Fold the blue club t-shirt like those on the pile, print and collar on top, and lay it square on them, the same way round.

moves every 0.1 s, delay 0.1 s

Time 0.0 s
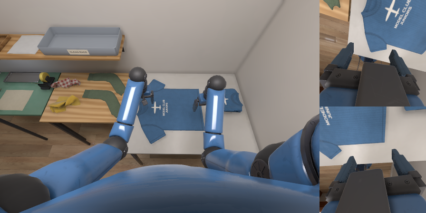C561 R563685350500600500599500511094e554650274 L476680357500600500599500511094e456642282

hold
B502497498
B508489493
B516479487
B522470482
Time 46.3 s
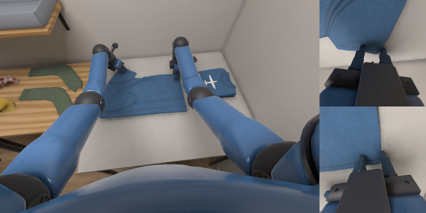C561 R526675403500600500488500599040e539617324 L439674417520591538412500547040e437613316

L500502500499500500500
hold
hold
R500502500500501500495 L500501500500500500496
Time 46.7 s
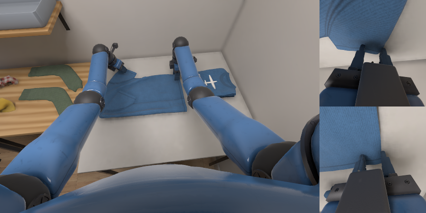C561 R526675403500600500488500599040e539617324 L439674417520591537412500547040e436612316

hold
L500502500
hold
hold
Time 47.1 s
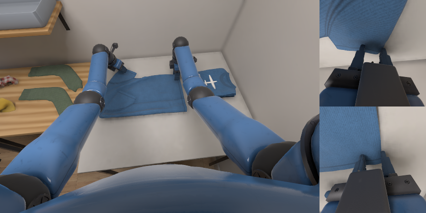C561 R526675403500600500489500599037e539617324 L439674417520591537412500547037e436612316

hold
R500502500500499500496 L500502500500500500496
hold
hold
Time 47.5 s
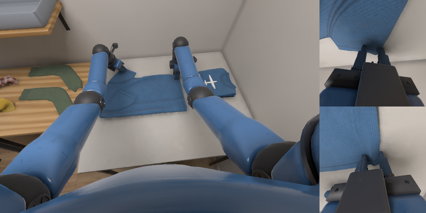C561 R526675403500600500488500599031e539617324 L439674417520591537412500547032e436612316

R500503501500500500496 L500502501500500500496
hold
hold
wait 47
R500503501500500500496 L500502501500500501495
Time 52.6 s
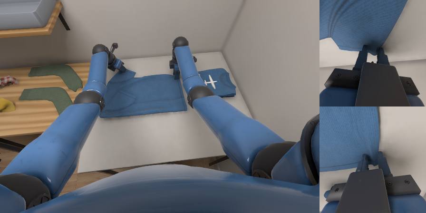C561 R525675403500600500488500599028e539616325 L439674417521590537412501547028e436612316

hold
R500503501500500500496
hold
R500503501500500500497
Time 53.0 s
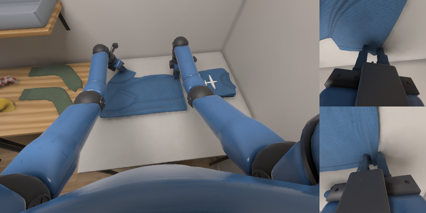C561 R525676403500600500488500599024e539616325 L439674417520591537412500547023e436612316

hold
hold
R501503500500500500497 L500502501499500500496
hold
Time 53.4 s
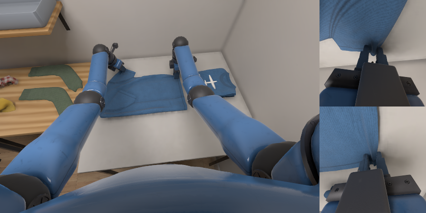C561 R525676404500600500488500599018e539616325 L439674417520591537412500547019e436612316

R500503501 L500502501500500500500
hold
hold
R500503501500500500497 L500502500500500500496
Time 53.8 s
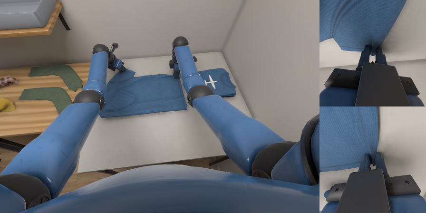C561 R526676404500600500488500599018e539616325 L439674417520591537412500547019e436611317

hold
R500503501500500500492 L500503501500500500492
R500503501500500500492 L500503501500500500492
R500503501500500500495 L500503501499500500495
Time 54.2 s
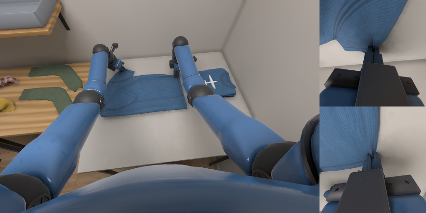C561 R525675404500600500488500599006e539615326 L439674417520590537412500547005e436612317

hold
hold
hold
hold
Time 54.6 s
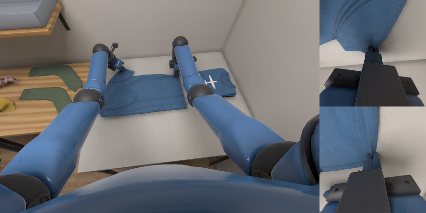C561 R525675404500600500488500599004e539615326 L439674417520591537412501547003e436611317

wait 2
R500500502502500500500 L500499502503500501500
R500497503504500501500 L500496504506500501500
R499496507506500501500 L500496508507500501500
R499497512507500501500 L499496512508500501500
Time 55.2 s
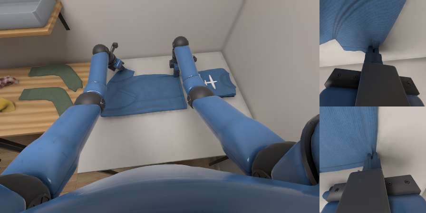C561 R525675404500600503488497599004e540617324 L439674418520589541412498547003e437614315

R499497513507500501500 L498498513507500501500
R499498513506500500500 L498499513506500501500
R499499512506500500500 L498498512506500501500
R498498510506500501500 L499498510506500501500
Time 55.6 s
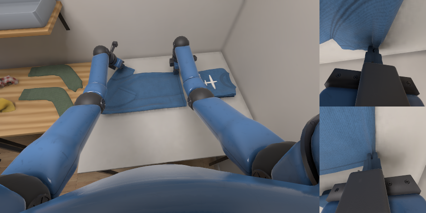C561 R525674410499599513488487598004e540618324 L439673423519585549412492547003e437613315

R499499508505500501500 L499498509505500500500
R499499507504500500500 L499499508504500500500
R500499506503500500500 L499499507503500501500
R499499506503500500500 L499500505503500501500
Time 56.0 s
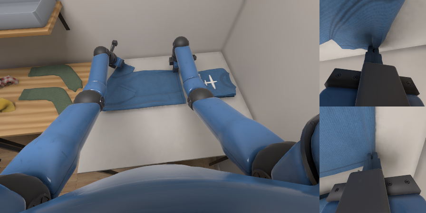C561 R524674414498598520488480597004e540618323 L438672427518581556412488546003e436611316

hold
L500499500
hold
hold
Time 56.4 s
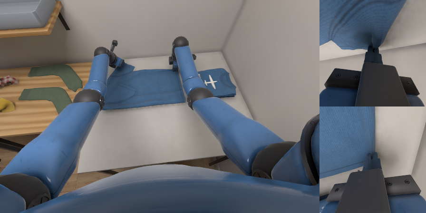C561 R524673415498597522488478597004e539618323 L438672429518580558412486546003e436611316

R501497500502500501500 L500493499501500500500
R501495499503500501500 L500485498
R500493498504500501500 L500480496502500500500
R500493498505500500500 L501478494
